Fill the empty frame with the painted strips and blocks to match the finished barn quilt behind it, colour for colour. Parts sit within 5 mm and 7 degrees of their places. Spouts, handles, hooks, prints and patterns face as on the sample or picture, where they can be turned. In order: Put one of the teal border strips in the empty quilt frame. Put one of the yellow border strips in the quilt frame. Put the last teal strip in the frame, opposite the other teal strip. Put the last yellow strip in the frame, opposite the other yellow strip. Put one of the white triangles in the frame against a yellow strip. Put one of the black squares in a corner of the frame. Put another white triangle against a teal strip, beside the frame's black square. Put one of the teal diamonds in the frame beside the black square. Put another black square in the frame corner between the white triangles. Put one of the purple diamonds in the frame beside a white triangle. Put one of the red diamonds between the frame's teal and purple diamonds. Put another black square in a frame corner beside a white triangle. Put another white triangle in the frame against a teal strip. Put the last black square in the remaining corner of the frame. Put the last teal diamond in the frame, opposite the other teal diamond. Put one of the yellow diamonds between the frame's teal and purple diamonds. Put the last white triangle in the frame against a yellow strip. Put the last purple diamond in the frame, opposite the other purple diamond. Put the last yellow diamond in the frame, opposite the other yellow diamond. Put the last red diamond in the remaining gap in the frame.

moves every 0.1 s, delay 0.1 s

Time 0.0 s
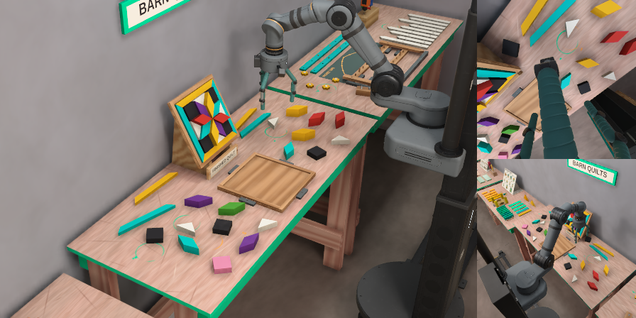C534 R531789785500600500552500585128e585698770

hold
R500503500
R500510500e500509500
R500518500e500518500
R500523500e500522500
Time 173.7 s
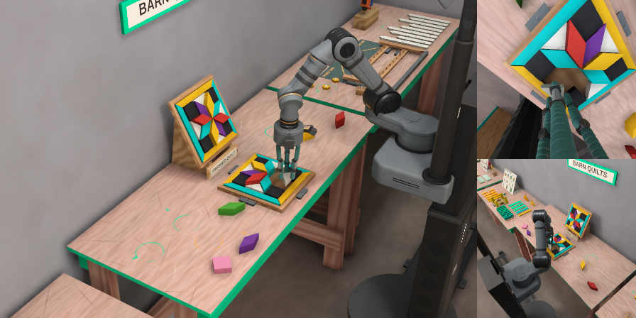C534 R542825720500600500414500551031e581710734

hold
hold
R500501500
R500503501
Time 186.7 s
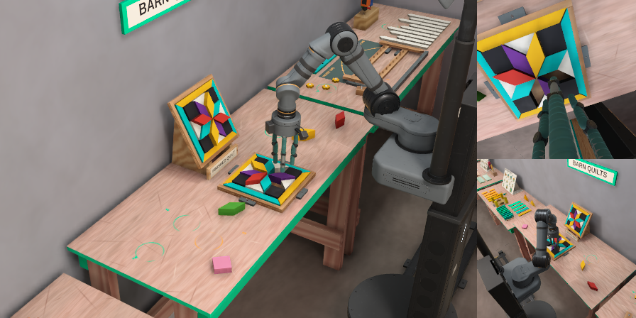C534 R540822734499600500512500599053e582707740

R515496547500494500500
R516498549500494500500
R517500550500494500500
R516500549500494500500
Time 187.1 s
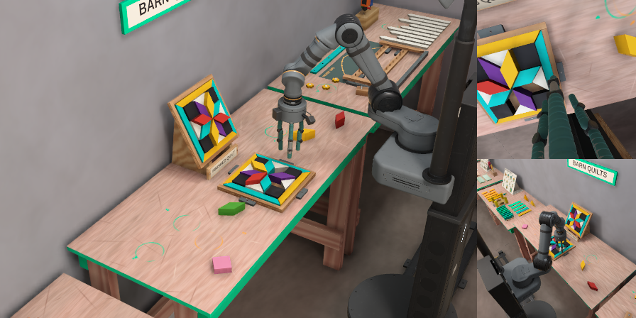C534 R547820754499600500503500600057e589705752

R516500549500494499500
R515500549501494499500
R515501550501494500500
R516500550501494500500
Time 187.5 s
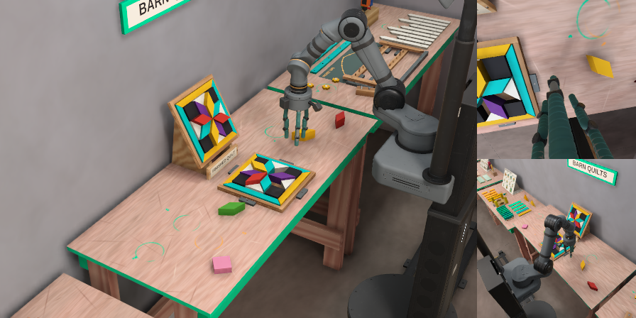C534 R554820775500600500494500600057e594705764

R516500549501494500500
R515502547501494500500
R514504542500495500500
R511507534500496500500
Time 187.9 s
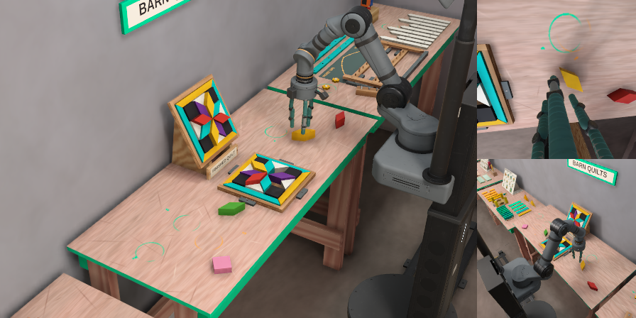C534 R561821796500600500485500599057e599707776

R508509526501497500500
R504509515
R501508506
R500505501
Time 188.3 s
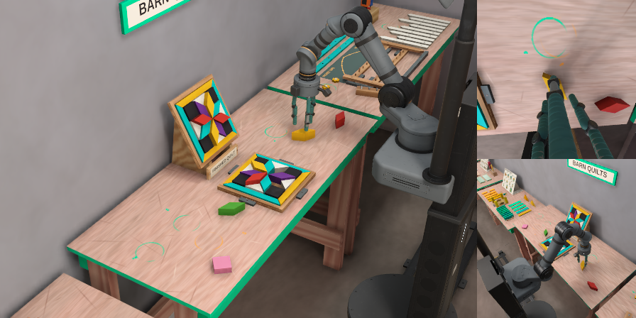C534 R564824806500600500481500598057e600710783

hold
R500500500
hold
hold
R500504499500499500500
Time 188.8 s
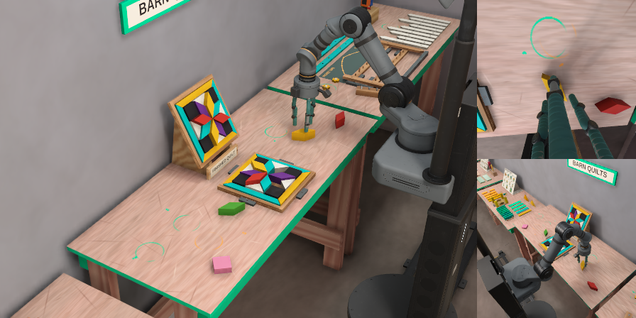C534 R564825806500600500481500598057e600711783

R501508499
R501511499
R500512499500500500483
R500509500
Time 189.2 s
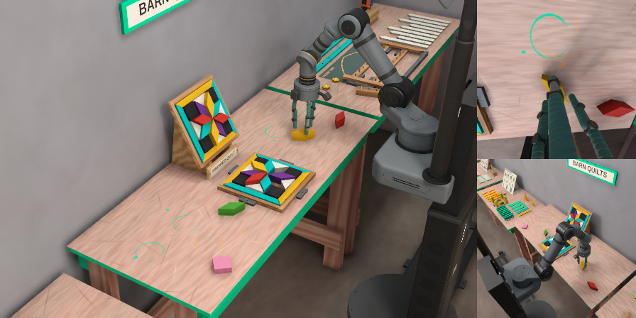C534 R564829805500600500481500598057e599712784

R500504500
hold
hold
R500495500
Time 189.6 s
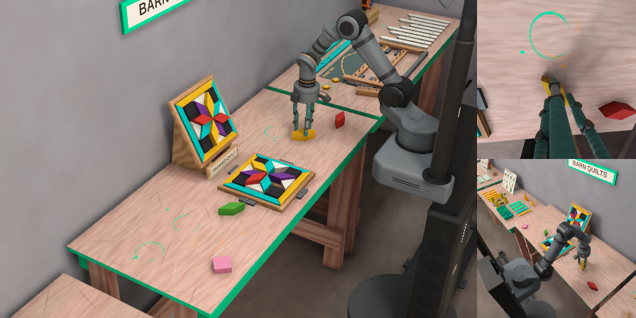C534 R564831805500600500480500598045e598713785

R500488500500500500494
R500477500
R500469500
R499470498500501500500
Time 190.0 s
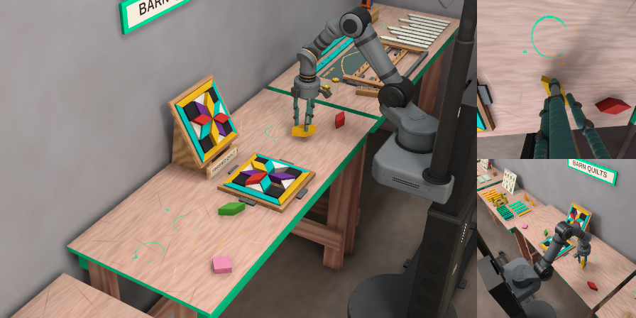C534 R564824805500600500480500598044e600710783

R497475494500502500500
R494482484500506499500
R490487472500510499500
R486493461500514500500
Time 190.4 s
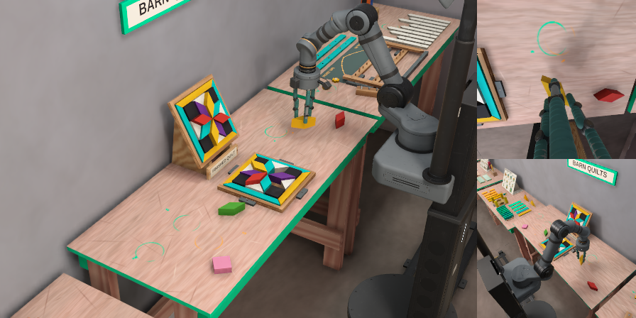C534 R562814801500600500487500599044e604706778

R484496454499517500500
R484498452499518500500
R483500452499518500500e490499478
R483500452499518500500
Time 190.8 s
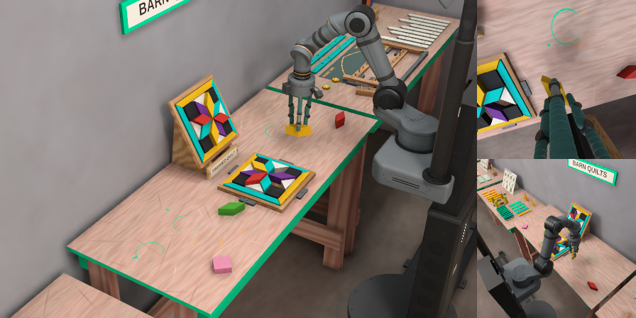C534 R555812781500600501512499599044e601703767

R484500452499518500500
R483500452499518500500
R483500452500519500500
R483500452500519500500
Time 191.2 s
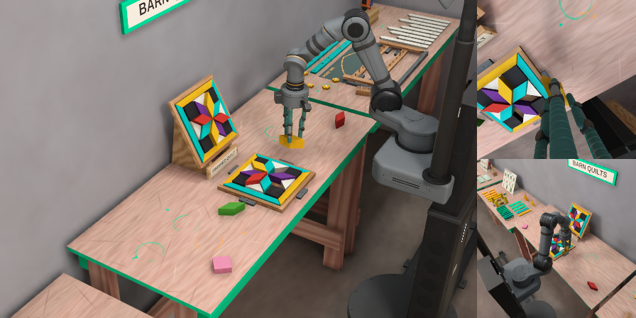C534 R548812760500600500538500592044e595702757

R483500452499518500500
R483500452499518500500
R484501452500518500500
R484502454500517501500
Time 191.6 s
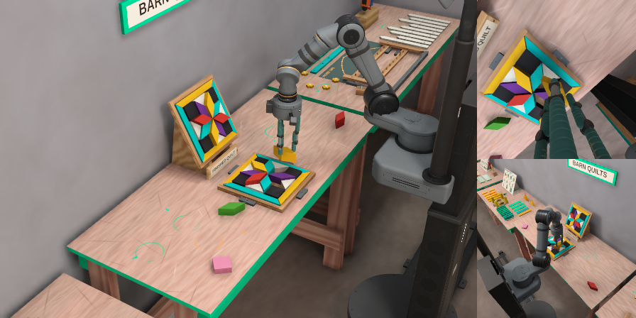C534 R541812740501600500562499578044e588703746

R485503457499516501500
R488506465499514501500
R491509475499510500500
R495510485499506500500
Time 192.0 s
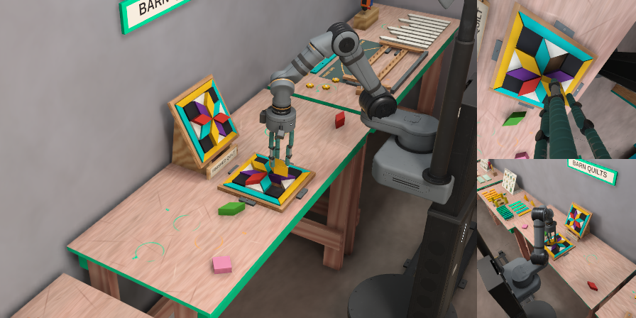C534 R535814723500600500578500563044e582705734

R497508494
R499504498500501501500
hold
hold
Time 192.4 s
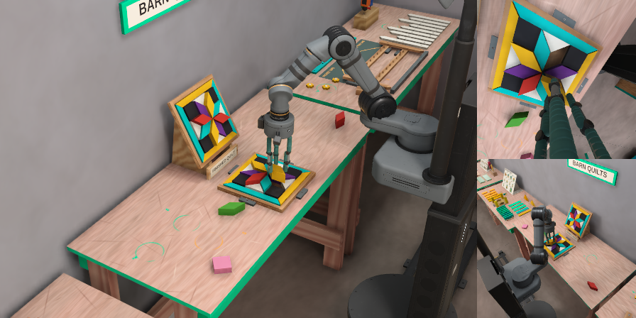C534 R534817720500600500580500560044e579707732

hold
hold
R501502501
R501504501
R500505501
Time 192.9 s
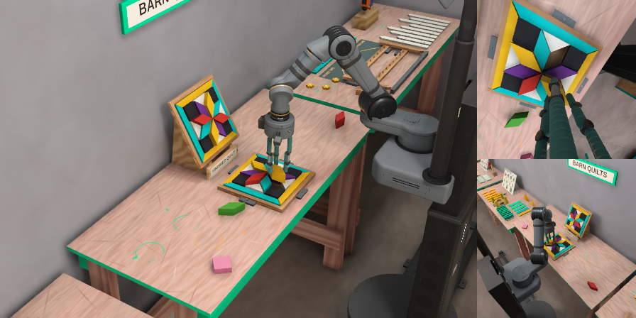C534 R534818720500600500580500560044e579707732

R500506500
R500506500
R500505500
R500504500
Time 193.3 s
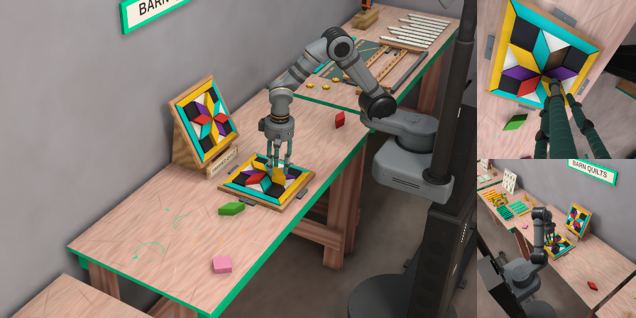C534 R534820720500600500580500560044e577708731

R500505500
R500505500
R500505500
R500505500
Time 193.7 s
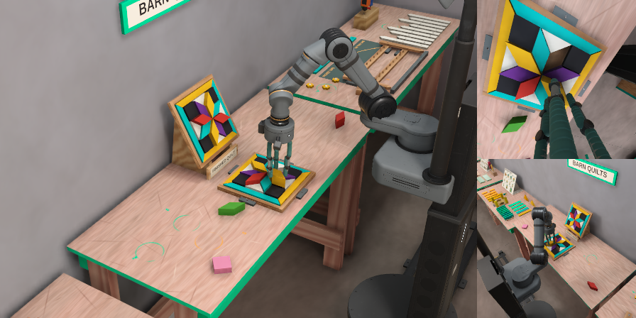C534 R534822720500600500580500560044e576709731

R500505500
R500505500
R500505500
R500505500
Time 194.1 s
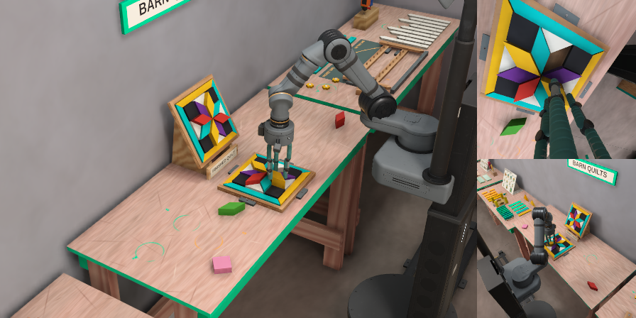C534 R534825720500600500580500560044e575710731

R501505500
R501506500
R500506500
R500505500
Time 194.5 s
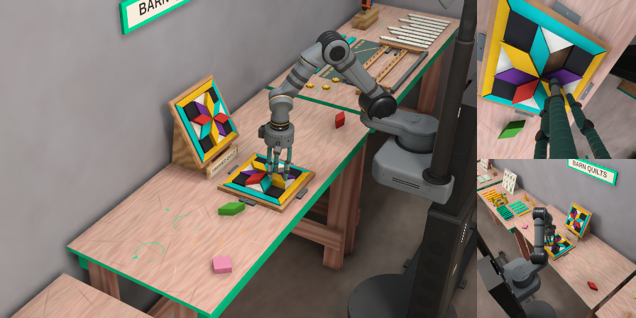C534 R534827720500600500580500560044e574711731

R500504500
hold
R500501500
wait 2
R500501500500500499510
